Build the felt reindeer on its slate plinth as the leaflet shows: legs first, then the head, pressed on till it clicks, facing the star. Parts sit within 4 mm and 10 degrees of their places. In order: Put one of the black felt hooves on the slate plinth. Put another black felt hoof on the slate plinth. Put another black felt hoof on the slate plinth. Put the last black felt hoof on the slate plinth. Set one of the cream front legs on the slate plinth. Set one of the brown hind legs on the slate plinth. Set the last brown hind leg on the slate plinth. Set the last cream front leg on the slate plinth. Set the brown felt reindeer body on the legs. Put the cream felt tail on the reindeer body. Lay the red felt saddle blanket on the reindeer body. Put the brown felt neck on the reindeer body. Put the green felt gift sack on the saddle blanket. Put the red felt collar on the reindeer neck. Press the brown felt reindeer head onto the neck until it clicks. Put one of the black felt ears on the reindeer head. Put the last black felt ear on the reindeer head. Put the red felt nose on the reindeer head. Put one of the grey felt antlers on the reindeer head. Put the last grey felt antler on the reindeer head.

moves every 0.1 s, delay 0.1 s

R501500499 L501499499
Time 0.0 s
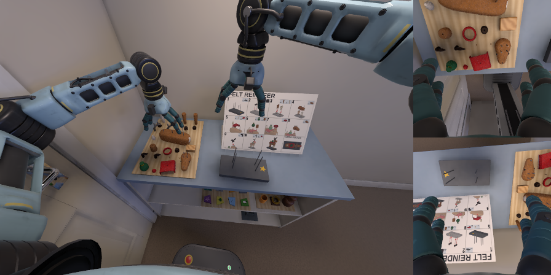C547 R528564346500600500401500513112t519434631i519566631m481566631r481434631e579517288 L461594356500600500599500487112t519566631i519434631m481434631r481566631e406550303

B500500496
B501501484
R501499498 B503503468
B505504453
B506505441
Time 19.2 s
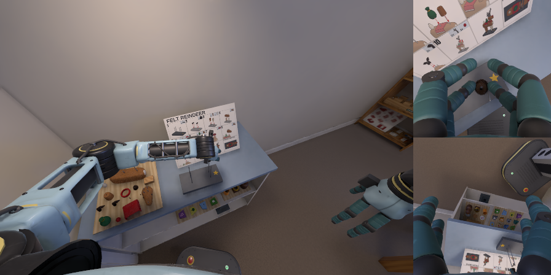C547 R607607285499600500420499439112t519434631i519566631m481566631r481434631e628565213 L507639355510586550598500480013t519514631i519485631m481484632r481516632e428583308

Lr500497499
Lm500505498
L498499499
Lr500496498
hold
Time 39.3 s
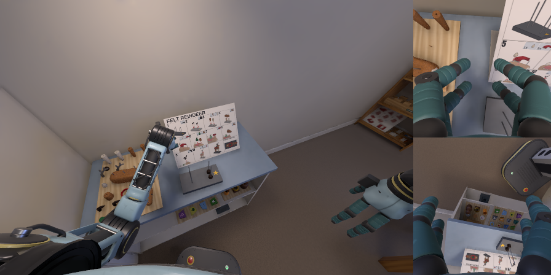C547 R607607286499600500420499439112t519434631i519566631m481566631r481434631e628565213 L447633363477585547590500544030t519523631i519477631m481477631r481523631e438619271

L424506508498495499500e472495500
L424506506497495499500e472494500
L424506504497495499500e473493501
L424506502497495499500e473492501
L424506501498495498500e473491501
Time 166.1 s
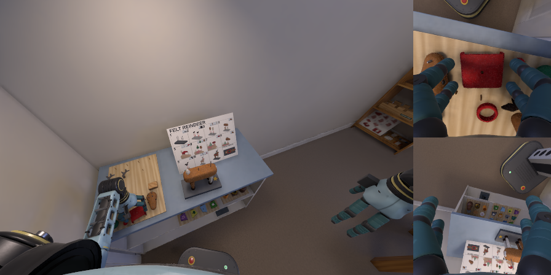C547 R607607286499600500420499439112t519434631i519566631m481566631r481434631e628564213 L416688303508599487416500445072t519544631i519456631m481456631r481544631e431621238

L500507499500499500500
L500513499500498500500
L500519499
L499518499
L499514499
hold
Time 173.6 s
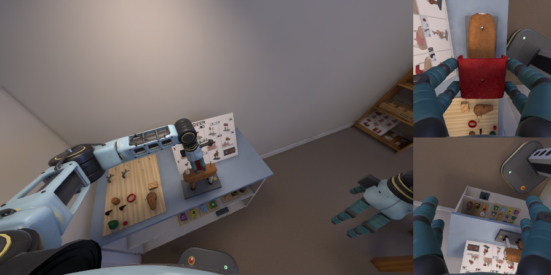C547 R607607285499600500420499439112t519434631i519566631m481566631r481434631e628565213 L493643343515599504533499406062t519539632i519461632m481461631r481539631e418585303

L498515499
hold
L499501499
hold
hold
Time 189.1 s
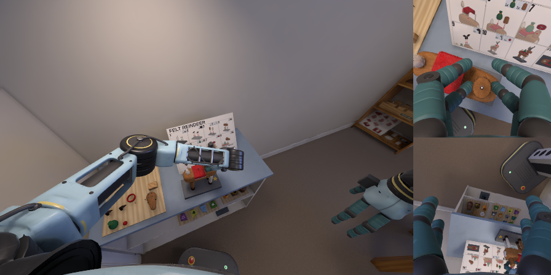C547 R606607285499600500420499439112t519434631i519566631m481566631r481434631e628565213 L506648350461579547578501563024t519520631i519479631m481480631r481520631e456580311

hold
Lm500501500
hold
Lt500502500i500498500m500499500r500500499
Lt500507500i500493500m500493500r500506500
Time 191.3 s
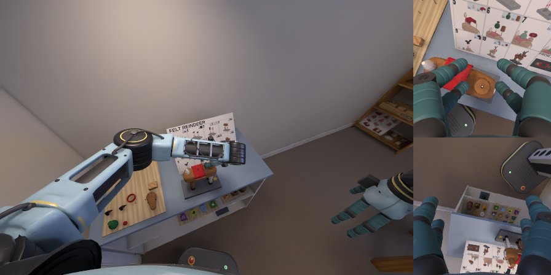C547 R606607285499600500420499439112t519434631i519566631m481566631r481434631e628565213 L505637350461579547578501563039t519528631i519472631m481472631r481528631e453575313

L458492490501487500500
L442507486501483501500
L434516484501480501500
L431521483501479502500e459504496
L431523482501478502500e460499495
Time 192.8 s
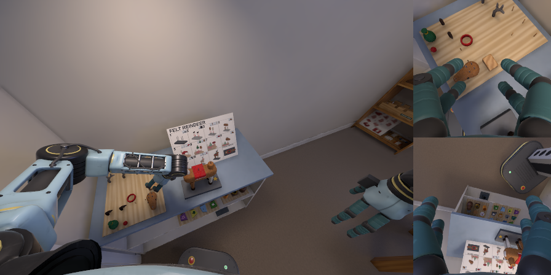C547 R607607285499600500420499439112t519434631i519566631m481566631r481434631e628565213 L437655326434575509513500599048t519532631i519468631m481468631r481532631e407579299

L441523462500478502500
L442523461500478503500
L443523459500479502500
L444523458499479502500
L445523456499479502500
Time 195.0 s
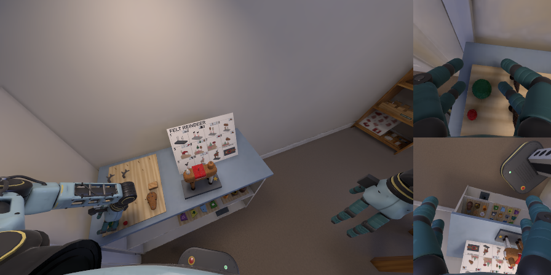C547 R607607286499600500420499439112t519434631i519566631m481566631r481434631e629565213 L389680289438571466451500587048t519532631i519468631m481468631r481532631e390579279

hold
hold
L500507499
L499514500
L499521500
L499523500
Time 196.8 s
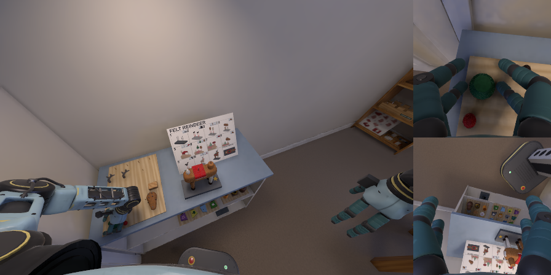C547 R607607286499600500420499439112t519434631i519566631m481566631r481434631e629565213 L389691289438571466452500588041t519529631i519471631m481472631r481528631e395586281

Li500505500m500505500r500495500
Lt500496500i500505500m500499500r500501500
Lt500499500i500502500m500503500r500497500
Lt500497499i500506498m500508498r500492498
Lt500495498i500508497m500511497r500489497
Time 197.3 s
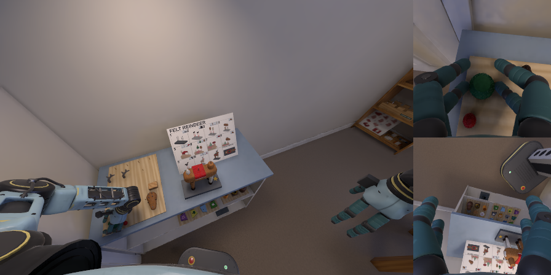C547 R607607286499600500420499439112t519434631i519566631m481566631r481434631e629565213 L389691289438571466452500588029t519523631i519478631m481475631r481525631e395586281

hold
hold
Li500502500r500491498
hold
hold
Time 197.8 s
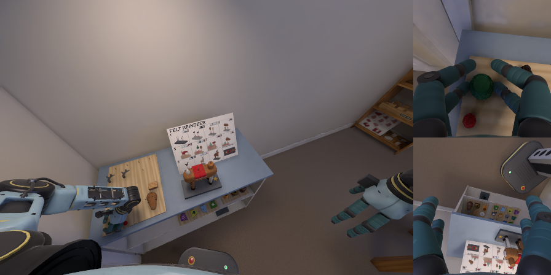C547 R607607286499600500420499439112t519434631i519566631m481566631r481434631e629565213 L389691289438571466452500588018t519519629i519485629m481476631r481523630e395586281

hold
hold
L500498499
L501488500500499500500
L505476502500496500500
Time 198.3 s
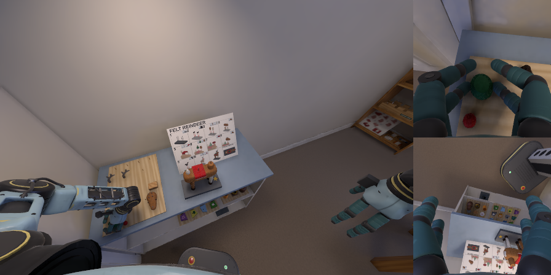C547 R607607286499600500420499439112t519434631i519566631m481566631r481434631e629565213 L389690289438571466452500588018t519519629i519485629m481477630r481522630e394586281

L518467509500486500500
L533464518500474500500
L546464525500464501500
L554465530500458501500
L557466530499455500500e516500522
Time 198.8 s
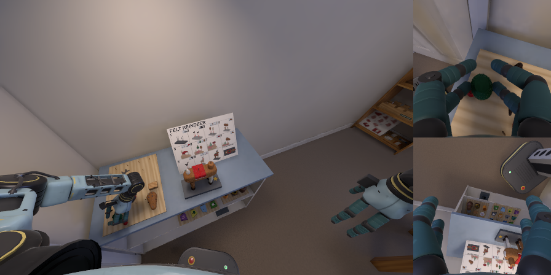C547 R607607286499600500420499439112t519434631i519566631m481566631r481434631e629564213 L402677296452571449426499568017t519519629i519485629m481477630r481522630e395582284

L559466531500454500500
L559466530500454499500
L558466530500454499500
L558466530500454499500
L557466530499454499500
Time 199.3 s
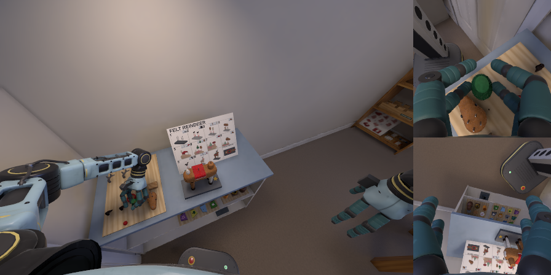C547 R607607285499600500420499439112t519434631i519566631m481566631r481434631e628565213 L425664308490572431401499513017t519519629i519485629m481478630r481522630e399582290

L558466530499454499500
L557465529499454499500
L558465529500454499500e497494501
L557465528500453499500e493491498
L558466528500453499500
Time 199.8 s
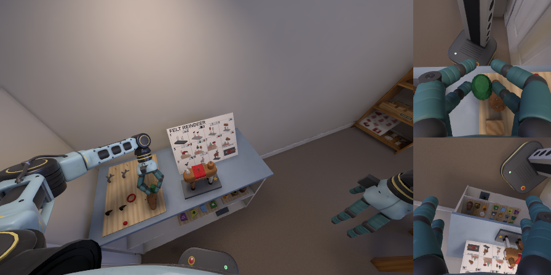C547 R607607285499600500420499439112t519434631i519566631m481566631r481434631e628565213 L449651320532572438411499454017t519519629i519485629m481478630r481521630e399580291

L557466527500453499500
L558466527500453499500
L558465527500453499500
L559465527500453498500
L559465527501454498500
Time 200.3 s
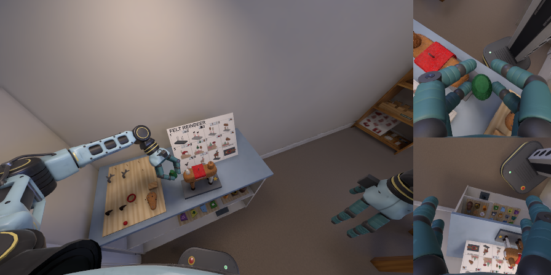C547 R607607285499600500420499439112t519434631i519566631m481566631r481434631e628565213 L472639331561573468455499411017t519519629i519485629m481478630r481521630e396577289

L559466527501454498500e497490502
L558470525501455498500
L549489521501462498500
L537510515501471497500
L522527508
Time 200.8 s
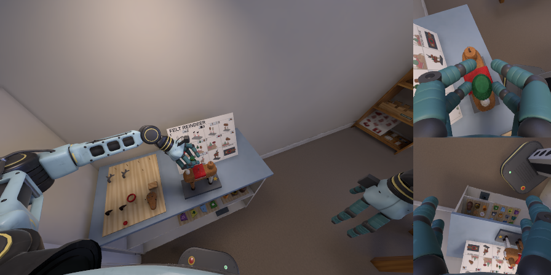C547 R607607285499600500420499439112t519434631i519566631m481566631r481434631e628565213 L493631342569573505508500400017t519519629i519485629m481479630r481521630e397575292

L510532503501491498500
L503525501
hold
hold
hold
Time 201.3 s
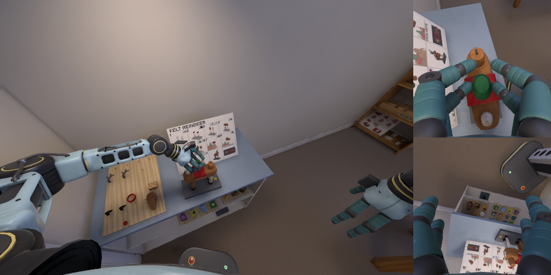C547 R607607285499600500420499439112t519434631i519566631m481566631r481434631e628565213 L495640343569571511515500401017t519519629i519485629m481479630r481521630e399579292

hold
hold
L499503499500500499500
L499507498499500498500
L499510498
L499511498
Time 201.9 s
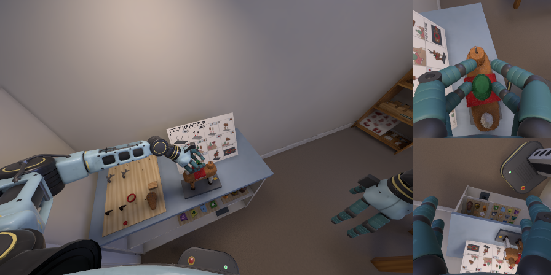C547 R607607285499600500420499439112t519434631i519566631m481566631r481434631e628565213 L495642343570571511515500401017t519519629i519485629m481479630r481521630e400580292

L499511499500500499500
L499512499
L499512499
L499512499
L499509499
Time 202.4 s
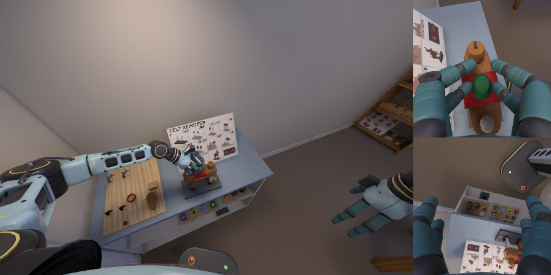C547 R607607285499600500420499439112t519434631i519566631m481566631r481434631e628565213 L495646343571570510515499401017t519519629i519485629m481479630r481521630e401583291

hold
hold
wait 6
Lt500501501i500498500m500505499r500496499
Lt500505501i500493501m500499500r500501500
Lt500510502i500487502m500493501r500507501
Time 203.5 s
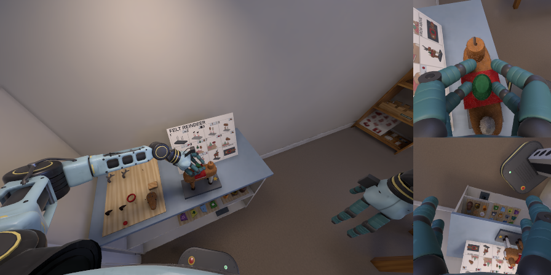C547 R607607285499600500420499439112t519434631i519566631m481566631r481434631e628565213 L495648343571570511515499401019t519519630i519484629m481479630r481521630e401583291

Lt500510501i500487502m500491501r500509501
L499499499m500492501r500508501
hold
Lm500498500r500502500
hold
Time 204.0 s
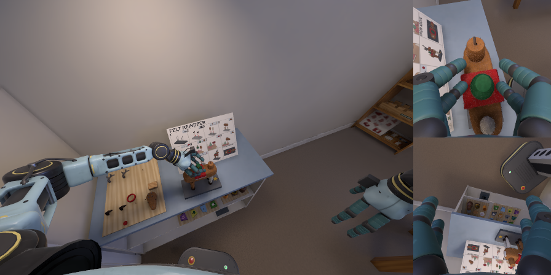C547 R607607285499600500420499439112t519434631i519566631m481566631r481434631e628565213 L495648343571570511515499401043t519530631i519471631m481470631r481530631e401583291

L499496499
L499489499
L499480499
L500472498
L500469498
L500470499
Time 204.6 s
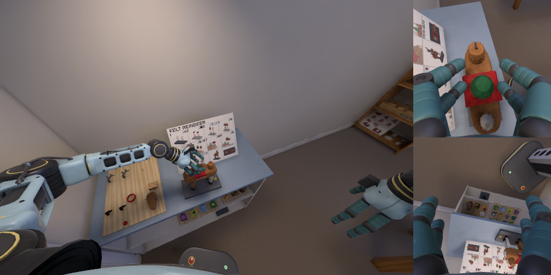C547 R607607285499600500420499439112t519434631i519566631m481566631r481434631e628565213 L495642343571570511515499401043t519530631i519470631m481470631r481530631e399580291

L500477499
hold
L499494499
hold
hold
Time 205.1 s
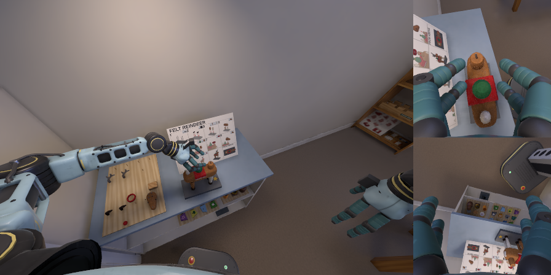C547 R607607285499600500420499439112t519434631i519566631m481566631r481434631e628565213 L495635343571570511515499401043t519530631i519470631m481470631r481530631e398578291

hold
L495490498t500506500i500494500m500494500r500506500
L488482497501502501500
L473487494501510503500
L458499491502519505500i500497500
L447515488503528507500e490493491
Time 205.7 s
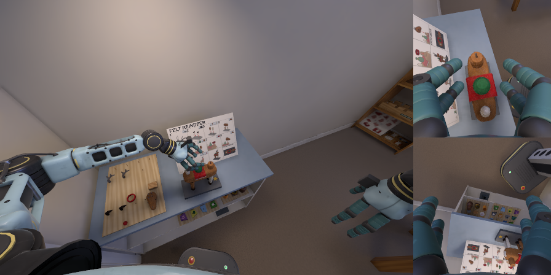C547 R607607285499600500420499439112t519434631i519566631m481566631r481434631e628565213 L490631342570571508511500401054t519536631i519465631m481465631r481535631e394576288

L442525487503532508500e494496494
L441532486503535509500e498499498
L441534486503535509500
L441535485503536510500
L441535485504536510500
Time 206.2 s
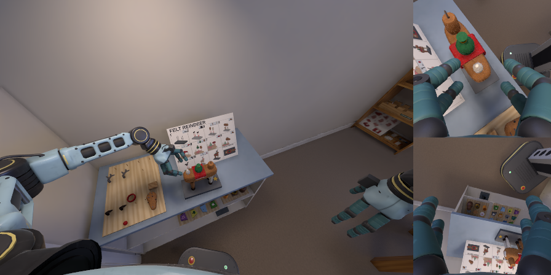C547 R607607285499600500420499439112t519434631i519566631m481566631r481434631e628565213 L468641337559579483468504405056t519536631i519464631m481464631r481536631e393575286

L441535484504536510500
L441535485505535509500
L441535484506535508500
L441535484507535507500
L441536484508536507500
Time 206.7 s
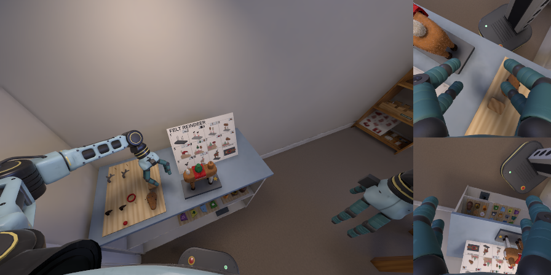C547 R607607285499600500420499439112t519434631i519566631m481566631r481434631e628565213 L445655330538586466428504430056t519536631i519464631m481464631r481536631e393577286

L441535484508536506500
L441536484509536506500e496499494
L441536483509536505500
L441535483510536504500
L440535483510535504500
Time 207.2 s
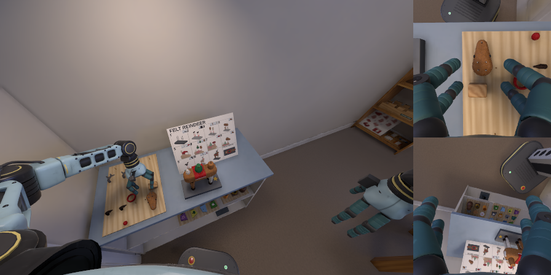C547 R607607285499600500420499439112t519434631i519566631m481566631r481434631e628565213 L422670324514592464404504472056t519536631i519464631m481464631r481536631e392577283

L441535483510535504500
L444535484510533504500
L457534487508526503500
L473531492505517502500
L487522495
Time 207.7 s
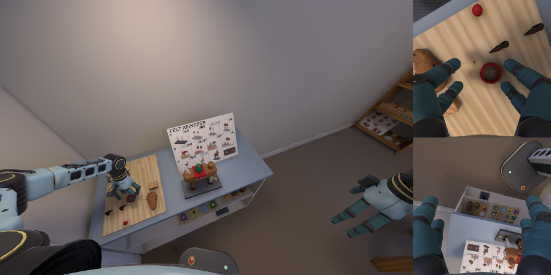C547 R607607286499600500420499439112t519434631i519566631m481566631r481434631e629565213 L401684319497596473401501514056t519536631i519464631m481464631r481536631e390579279

hold
hold
hold
hold
L500507500
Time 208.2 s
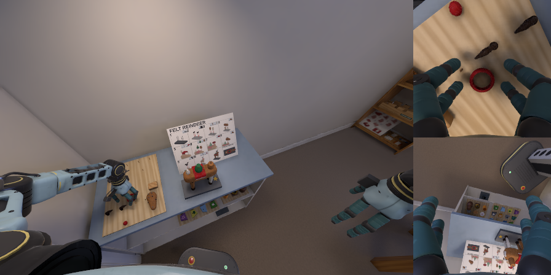C547 R607607285499600500420499439112t519434631i519566631m481566631r481434631e629565213 L399688318495597474402500519056t519536631i519464631m481464631r481536631e391580279

L500513500
L500518500
L500518500
L500513500
hold
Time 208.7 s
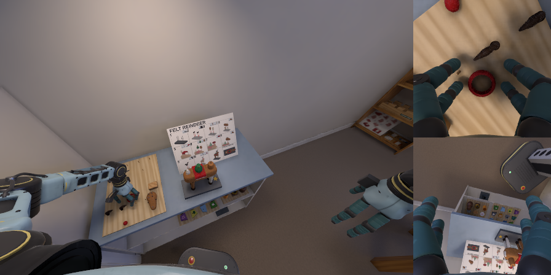C547 R607607286499600500420499439112t519434631i519566631m481566631r481434631e629565213 L399693318495596474402500519056t519536631i519464631m481464631r481536631e394584281

hold
hold
hold
Lt500495500i500505500m500505500r500495500
hold
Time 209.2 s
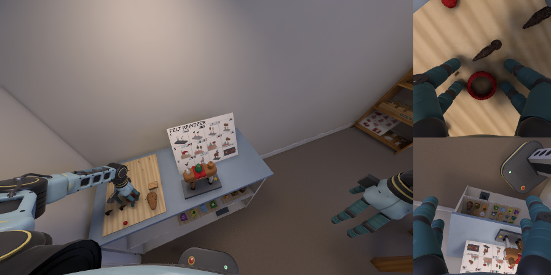C547 R607607286499600500420499439112t519434631i519566631m481566631r481434631e629565213 L399694318495597474402500519054t519535631i519465631m481465631r481535631e394585281

Lt500495500i500505500m500505500r500495500
Lt500495500i500505500m500505500r500495500
Lt500499500i500501500m500501500r500499500
Lt500497499i500505499m500505499r500495499
Li500505499r500495499
Lt500498500
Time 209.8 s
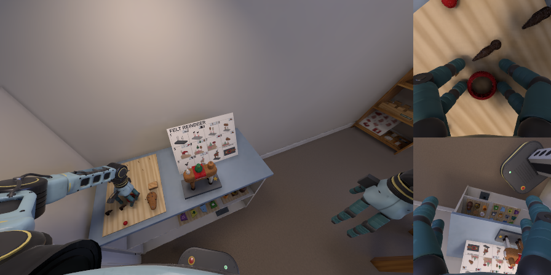C547 R607607286499600500420499439112t519434631i519566631m481566631r481434631e629565213 L399694318495597475402500519041t519528630i519471631m481471631r481529631e394585281

Lm500504500
Li500501500
L500493499t500499500m500503500
L500482499
L505469500501498500500t500500501i500498501m500501500r500498500
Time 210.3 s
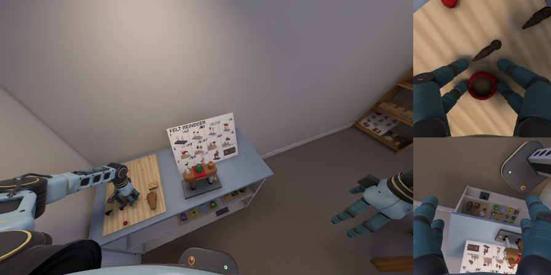C547 R607607285499600500420499439112t519434631i519566631m481566631r481434631e629565213 L399693318495597475402500519036t519527630i519475630m481472631r481529631e393583281

L513458502501493500500
L526454505500487500500
L540457509499480500500
L552461512499475499500m500502500r500497500e500489508
L559465514499472499500
